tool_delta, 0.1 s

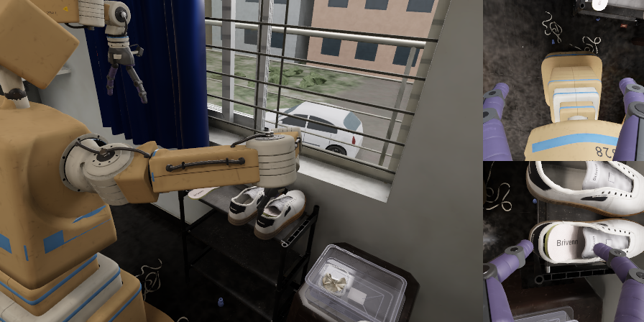R 107 606 817, -11 91 39, 60 -25 76, 71, tips 0 -44 146, 0 43 146. L -359 306 967, 0 100 0, 88 0 -47, 126, tips 0 75 146, 0 -74 147. Base. Camera 1268, 2 48 87, 100 -3 0

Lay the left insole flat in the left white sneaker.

R499495504501498500501t500499500i500500500 L500500500 B500500500
